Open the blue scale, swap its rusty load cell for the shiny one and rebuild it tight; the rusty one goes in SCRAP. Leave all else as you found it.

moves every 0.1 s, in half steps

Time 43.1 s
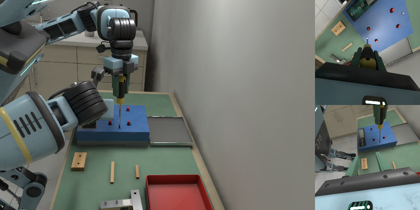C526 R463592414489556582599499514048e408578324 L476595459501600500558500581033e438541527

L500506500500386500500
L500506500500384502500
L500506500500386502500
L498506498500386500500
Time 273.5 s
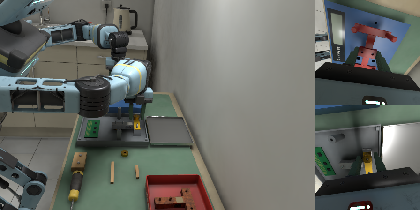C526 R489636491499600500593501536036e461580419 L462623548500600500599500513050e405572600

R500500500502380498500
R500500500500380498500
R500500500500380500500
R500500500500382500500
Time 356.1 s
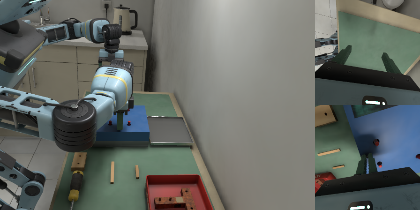C526 R476629459500600500488500599008e458583384 L453617558500600501599500513090e392573604

R502496500 L504466418478500497492
R500476500 L505458400474500497500
R496456492500504500504 L503460402474500497497
R488460463500524500500 L503460402474500497500e533486482
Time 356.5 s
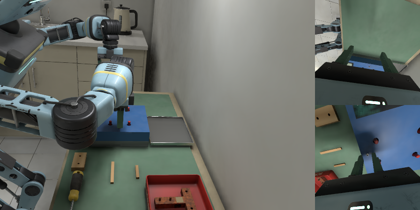C526 R476624458500600500488500599026e458580383 L454609539502599484599500513079e399572601

R477480431500546500504 L505460402472500497496
R472494411500558500500 L505458400472500497500
R469500402500562502503 L503458400474500497496
R469500402500562502500 L503458402474500497500
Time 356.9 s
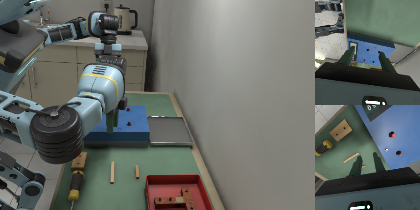C526 R472621444501600500521500598033e452580367 L455601520505594467599500514071e407570596

R469500404500562502504 L505458404472500497496
R469500404500562502500 L505458404472500497500e536490470
R469500402500564500504 L505458402474500497497e538488466
R469500402498562500500 L505456404474500497500
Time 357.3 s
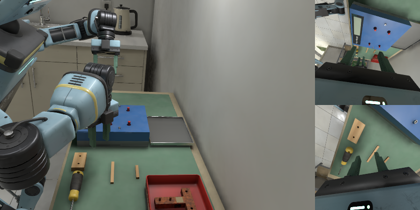C526 R465621423500600501563499578041e439580347 L456592499507586449599500514064e416568589

R469502404498562502504 L505456404472500497496
R469502404500562502500 L505456404472498497500
R471502406500562500503 L502460412476498497500
R474512417500558500500 L501474444484500497500
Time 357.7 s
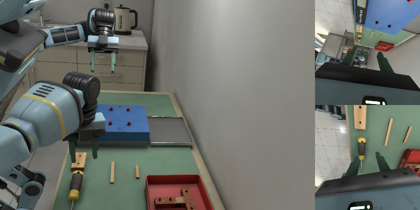C526 R458621399500600500594500535048e421578332 L457582476510573432599500515060e424568580

R477524435500548502500
R486540459500528502500
R493548480
R498534492
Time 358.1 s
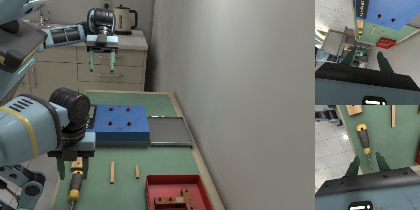C526 R454628389500600501599500513048e409579326 L457581474510571430599500515060e425568579

hold
R500502500 L500500500
hold
R500504500
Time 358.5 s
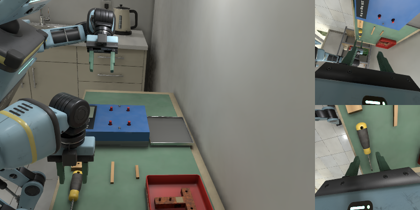C526 R454631389500600500599500513048e409579326 L457581474510571430599500514060e425568579

R500530500498502498500
R498556502
R498556502
R500542502
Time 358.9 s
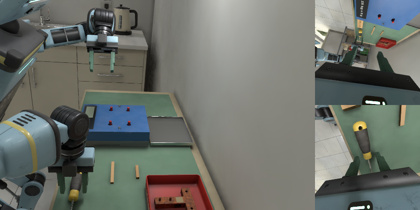C526 R454640389500600500599500512048e409581326 L457581474510571430599500514060e425568579

R500534500
R500530500
R500520500
hold
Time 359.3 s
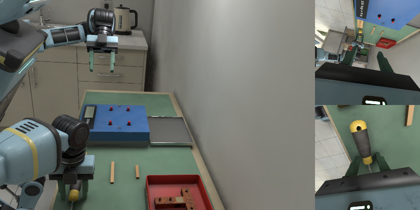C526 R454646389500600500599500512048e409583326 L457581474510571430599500514060e425568579

hold
R500498500500500500460
R500498500500500500460
R500500500500500500460
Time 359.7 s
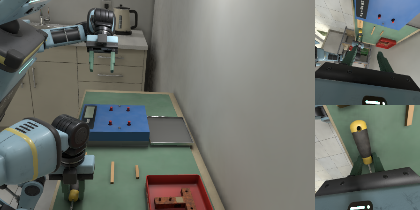C526 R454646389500600500599500512029e409583326 L457581474510571430599500514060e425568579

R500500500500500500471
hold
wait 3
R500476502
R502450506502500500500e504480500
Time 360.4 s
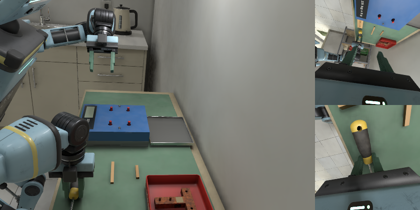C526 R454642389500600500599500512026e409582326 L457581474510571430599500514060e425568579

R503438522508500500500e508482502
R504440542514500503500e518492507
R505446568524498505500e531498516
R510450589530498505500e539498516
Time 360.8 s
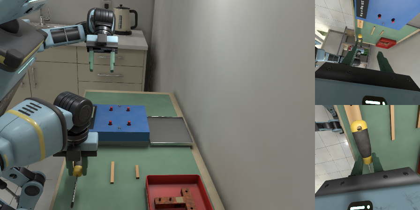C526 R455630400498599513599500513026e413580327 L457581474510571430599500514060e425568579

R511450597532500504500
R511448597534500504500
R511448597534498504500
R511450595534498504500
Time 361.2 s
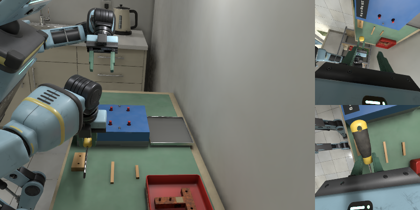C526 R457619421495593536599500514026e423580333 L457581474510571430599500514060e425568579

R509450595534498504500
R509448597534500504500
R509448597534500504500e542502536
R509450593532500504500e540502536
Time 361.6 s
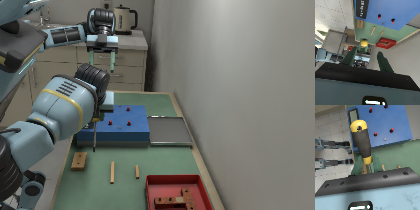C526 R459609440492583555599500514026e432581340 L457581474510571430599500514060e425568579

R506460584524500503500e540504538
R500474570514500501500e538504540
R500486542e523500523
R499496514502500500500
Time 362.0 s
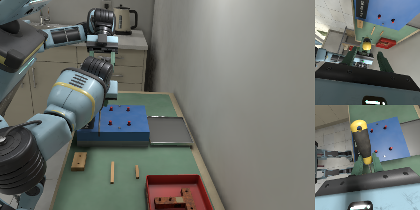C526 R459603454491576565599500514026e440582348 L457581474510571430599500514060e425568579

hold
hold
hold
hold
L501522478500500500495
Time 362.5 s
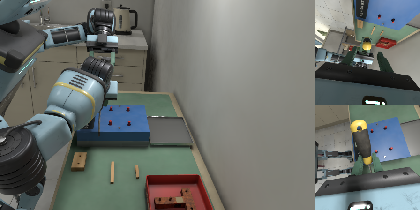C526 R459603455491575565599500514026e440582348 L457581474510571430599500514060e425568579

L504542458500500500492
L504548452
L506542456e519510473
L504540460e517510475
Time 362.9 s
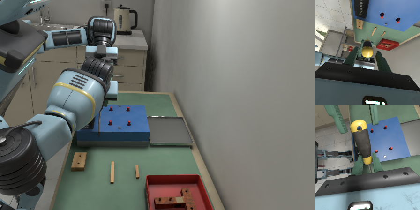C526 R459603454491575565599500514026e440582348 L458590464510571430599500514052e429571573

L504538462e517514473
L506536464e515516477
L506532468e513510477
L503522480
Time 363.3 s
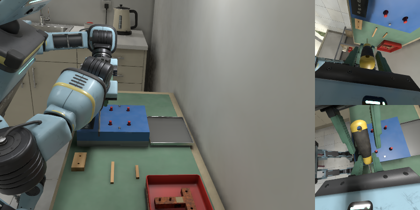C526 R459603454491575565599500514026e440582348 L459597457510571430599500514052e433574568

hold
L500500500
L500498500500500500460
L500500500500500500460
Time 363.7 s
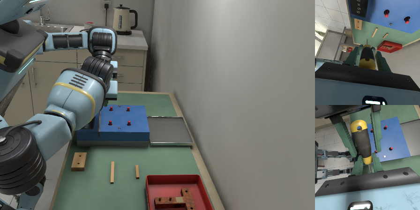C526 R459603454491575565599500514026e440582348 L459599456510571430599500514051e433574567

L500500500500500500460
L500500500500500500467
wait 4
R500500500500500500522
hold
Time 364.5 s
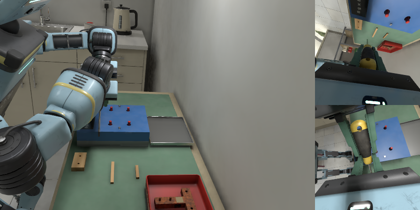C526 R459603454491575565599500514027e440582348 L459599456510571430599500514033e433574567

hold
hold
hold
hold
R501486488
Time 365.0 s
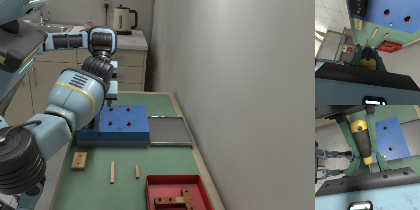C526 R459603454491575565599500514048e440582348 L459599456510571430599500514033e433574567

R504462468
R506448452
R507448446
R505458440504498500500 L504496500503484516500
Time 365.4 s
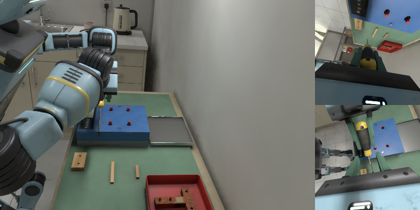C526 R461594446491575565599500514048e436578343 L459599456510571430599500514033e433574567

R505470432512498501500 L512492503510454545500
R504484420518500503500 L518486501515432561500
R502498412522500503500 L520484501517422565500
R503506408524500503500 L520484503517416563500
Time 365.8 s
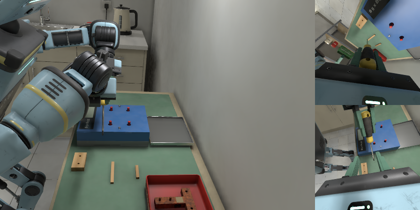C526 R462590429490567574599500514048e421579332 L463596456508581442576532556033e436566561

R505508408524500503500 L518484503517414557500
R504504428518500501500 L518484503517412553500e502436456
R502502466 L520484503520410549500e500442454
L520484505520408545500e499444450
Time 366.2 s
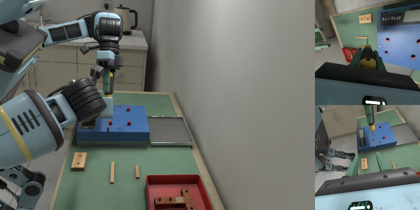C526 R462591414490557582599499514048e408578325 L467593457506591459510541591033e437554551

L520484505520406541500e497448448
L520482503520404535500
L518484501520404531500
R498500500 L518482503521402525500
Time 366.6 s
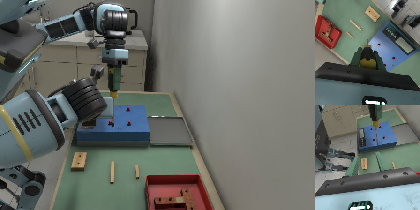C526 R462591414489557581599499514048e408578325 L471589458503597477439520576033e436543539

L518482505523400521500
L518486505523400515500
L516492503523402511500
L512504503518422507500
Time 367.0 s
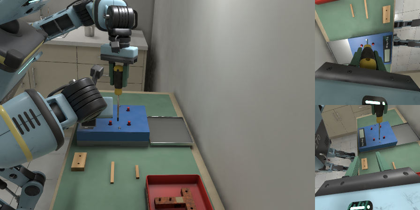C526 R462591414489557581599499514048e408578325 L475586459501600496401501516033e433536526

L508520500510462502500
L506524502
L502514500
hold
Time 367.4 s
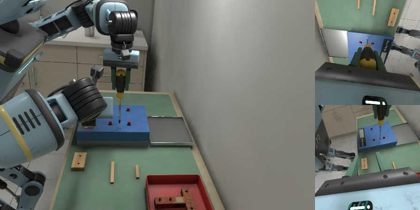C526 R462591415489557581599499514048e408578325 L476590459500600501400500499033e434537523

hold
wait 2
L500502500
L502504502
L502508502498500500500
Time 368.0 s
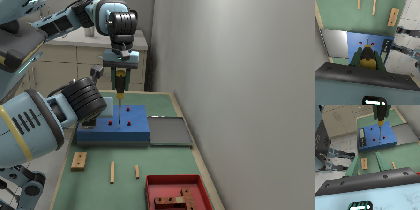C526 R462591414489557581599499514048e408578325 L476591459500600500400500499033e434537523

L502508502
L502508502
L502508502
L500508500
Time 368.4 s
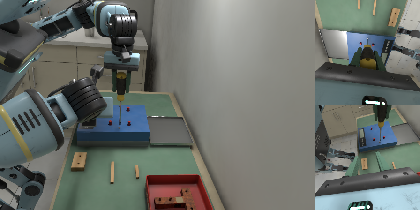C526 R462591414489557581599499514048e408578325 L476593459500600500400500499033e434538524

L500508500
L500510500
L500510500
L500510500498498500500
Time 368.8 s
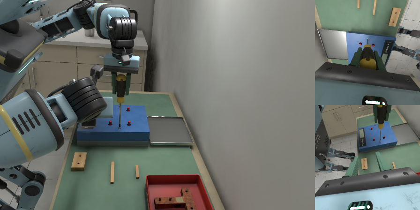C526 R462591414489557581599499514048e408578325 L476594459500600500400500499033e435539524

L502510500
L500500500500500500500
hold
hold
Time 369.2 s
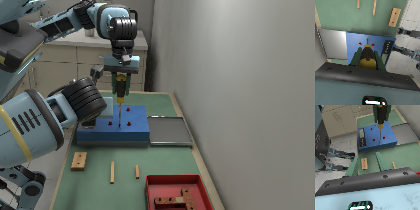C526 R462591414489557581599499514048e408578325 L476595459499600499400499499033e435539525

hold
hold
hold
L502502500
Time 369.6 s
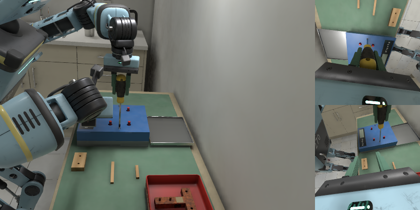C526 R462591414489557581599499514048e408578325 L476595459500600499400500499033e435539525

L502504500500508500500
L502504500500548500500
L502504500500590498500
L502504500500610498500
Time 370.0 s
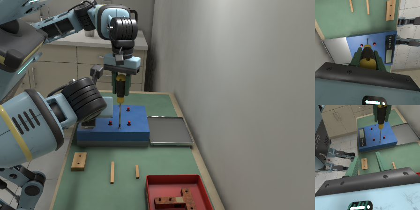C526 R462591414489557581599499514048e408578325 L476595459499600499405499532033e436541525

L502504498500616500500
L502506498500618500500
L502506498500618498500
L502504500500616498500
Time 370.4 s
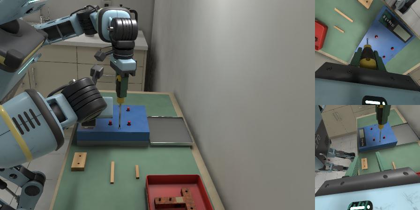C526 R462591414489557581599499514048e408578325 L477595459499600500462499593033e438546525

L502504498500616498500
L502504498500616500500
L502506498500616500500
L500506500500616498500
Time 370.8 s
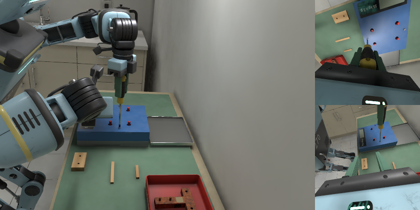C526 R462591414489557581599499514048e408578325 L477595459499600501535500594033e439549524

L500506500500616498500e504508502
L502506500500616498500
L502506500500616500500
L502506500500616498500
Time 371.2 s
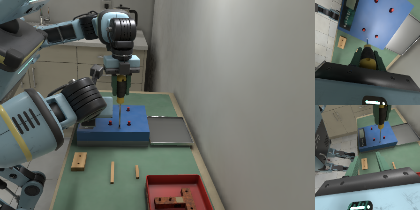C526 R462591414489557581599499514048e408578325 L476595458500600501597500525033e439551525

L500506500500616498500
L500506500500618498500
L502506500500618498500
L502506500500616500500
